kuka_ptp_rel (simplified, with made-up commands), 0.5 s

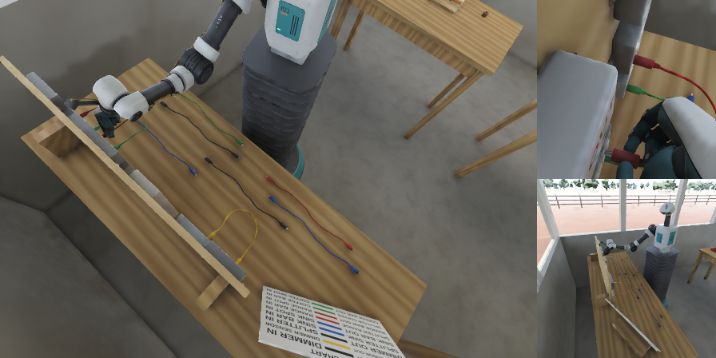R joints 43 14 65 -12 -94 110, 603 -421 169, 46 17 -87, -32 -88 -34, 2, tips 17 34 106, 18 58 108, 6 45 63, -10 42 56, -22 42 51. Torso joints 427. Base. Camera 825 226 1009, -38 -8 -92, -44 89 11

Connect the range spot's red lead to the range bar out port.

PTP_REL {A1 1.42, A2 -0.19, A3 -2.60, A4 -0.32, A5 0.84, A6 0.44}
GRIP(0.0)
SET_thumb({thumb_x 0.8, thumb_y 3.2, thumb_z -1.1})
SET_index({index_x 1.4, index_y -2.2, index_z -1.5})
